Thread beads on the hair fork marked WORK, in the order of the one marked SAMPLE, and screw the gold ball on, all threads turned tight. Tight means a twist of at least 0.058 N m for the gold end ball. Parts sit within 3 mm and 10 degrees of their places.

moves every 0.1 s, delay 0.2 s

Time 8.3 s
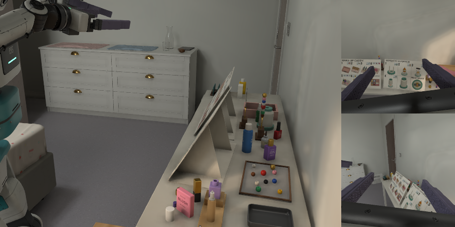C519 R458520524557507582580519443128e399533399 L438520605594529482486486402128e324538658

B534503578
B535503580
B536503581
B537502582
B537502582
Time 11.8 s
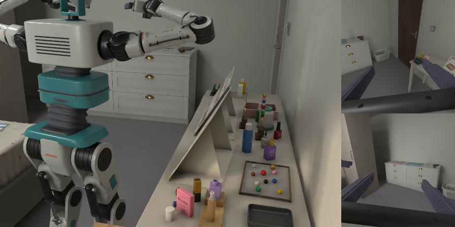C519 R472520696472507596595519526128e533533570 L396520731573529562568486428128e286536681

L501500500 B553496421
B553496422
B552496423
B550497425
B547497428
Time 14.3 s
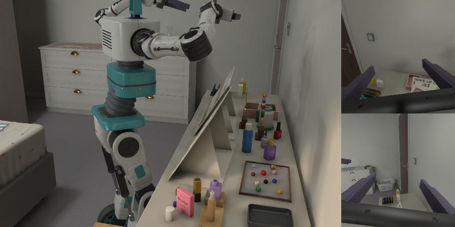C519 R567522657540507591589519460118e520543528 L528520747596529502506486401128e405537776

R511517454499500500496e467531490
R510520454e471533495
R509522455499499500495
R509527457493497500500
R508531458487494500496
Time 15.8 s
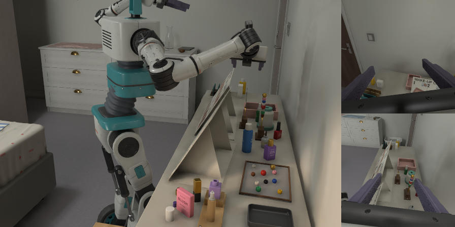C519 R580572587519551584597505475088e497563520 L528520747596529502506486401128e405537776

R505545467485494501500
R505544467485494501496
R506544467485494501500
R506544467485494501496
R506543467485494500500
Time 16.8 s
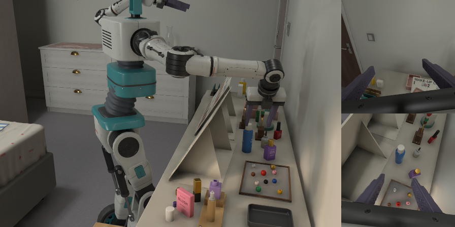C519 R585619552501587549600500497072e509553522 L528520747596529502506486401128e405537776

R500500499499500500497
R500500500500500500497
hold
hold
hold
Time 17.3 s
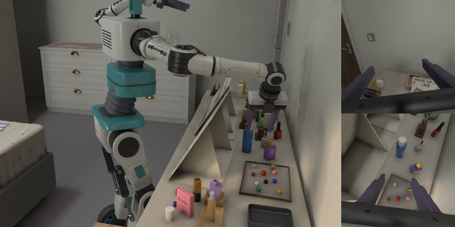C519 R585622549500589545600501498069e511553523 L528520747596529502506486401128e405537776

hold
R499506496500500499496
R497514490500500499484
R494524484
R492531479500500500488
R491534477
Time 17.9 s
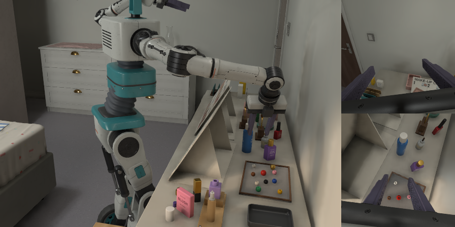C519 R584626546501589545600500499053e510553522 L528520747596529502506486401128e405537776

R492535477500500500491
R493535479
R495533483
R497526489
R498518495e508504505
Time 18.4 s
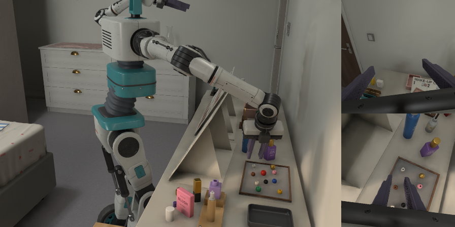C519 R580645535501589546600500499032e514552524 L528520747596529502506486401128e405537776

R499509499e502504502
R501503500e500502501
Re500500501
hold
hold
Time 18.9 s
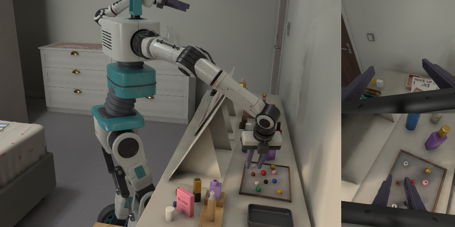C519 R579652533501589546600500499032e519553527 L528520747596529502506486401128e405537776

hold
R500508500
R500516500
R500517500
R501514500e507508506
R500508500
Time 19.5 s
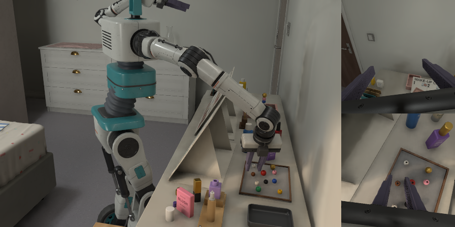C519 R579656533501589546600500499032e522554528 L528520747596529502506486401128e405537776

hold
hold
R500502500
hold
hold
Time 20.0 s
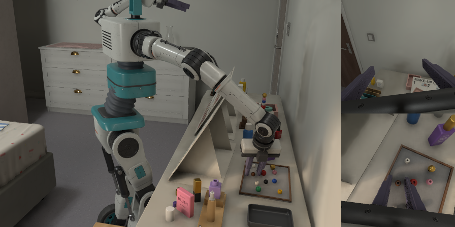C519 R579659533501589546600500498032e524556530 L528520747596529502506486401128e405537776

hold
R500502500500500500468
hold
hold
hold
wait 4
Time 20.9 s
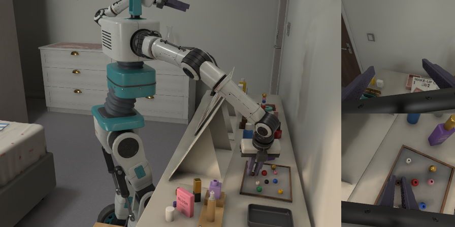C519 R579659533501589546600500498014e524556530 L528520747596529502506486401128e405537776

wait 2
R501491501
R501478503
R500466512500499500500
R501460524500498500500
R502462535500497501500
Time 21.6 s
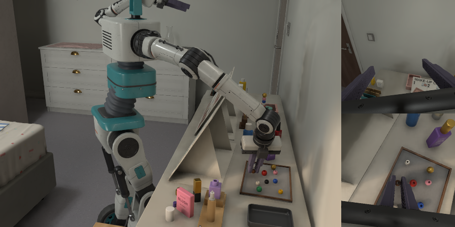C519 R579655533501589545600500498014e520554527 L528520747596529502506486401128e405537776

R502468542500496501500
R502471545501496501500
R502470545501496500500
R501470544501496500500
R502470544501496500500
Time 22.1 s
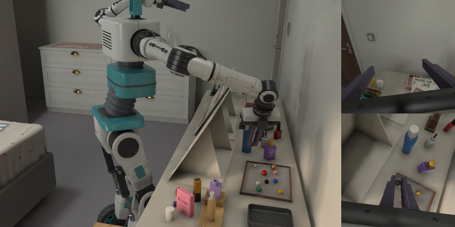C519 R581634555498589545600500505014e510552522 L528520747596529502506486401128e405537776

R502471545501496501500
R503471546500496501500
R504472546500496500500
R505475547501496500500
R505477548501496500500
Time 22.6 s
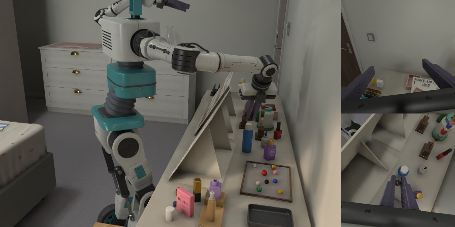C519 R582619577494589544599500511014e515551524 L528520747596529502506486401128e405537776

R507479549501496500500
R509482549501496500500
R510484550500496500500
R511487550500496500500
R513489551501496499500
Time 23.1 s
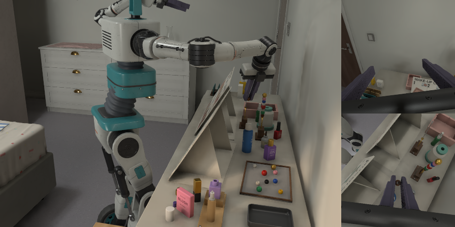C519 R586606604491589544598501519014e529547533 L528520747596529502506486401128e405537776

R514492551501496499500
R514494551500497499500
R515497550500497500500
R517500550501496500500
R518503550501496499500
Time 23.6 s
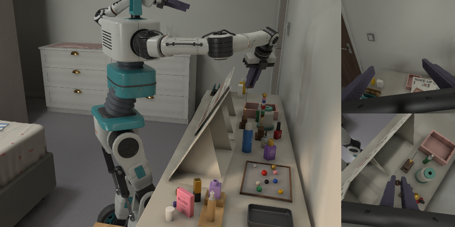C519 R594601632487589543596501527014e547544553 L528520747596529502506486401128e405537776

R518504550500497499500
R519505549500497499500
R519506546500497499500
R515506536500498499500
R510504525501498498500
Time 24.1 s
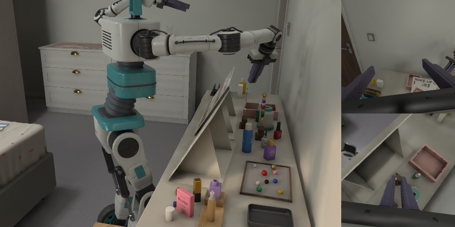C519 R604602660483589542594501534014e558544582 L528520747596529502506486401128e405537776

R506502512
R503501504
hold
hold
hold
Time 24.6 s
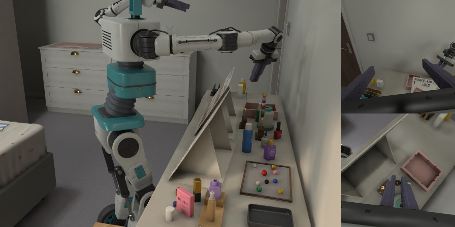C519 R609604672483589542593500537014e559546599 L528520747596529502506486401128e405537776

R495501494
R488502488
R482504482e499497462
R478506479500500501500e497496461
R481506483
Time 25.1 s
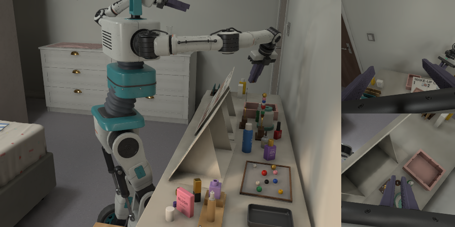C519 R604605668484589542593499537014e559545589 L528520747596529502506486401128e405537776

R488506490
R494505495
hold
hold
hold
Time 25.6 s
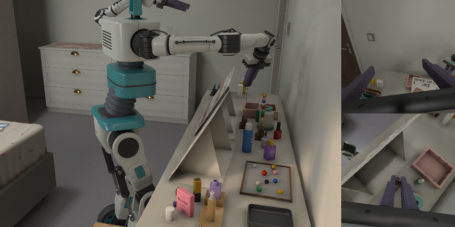C519 R598608662483589542593500537014e558546579 L528520747596529502506486401128e405537776

R500504501
R500509501
R500513500
R500517500
R500524500
R500531500
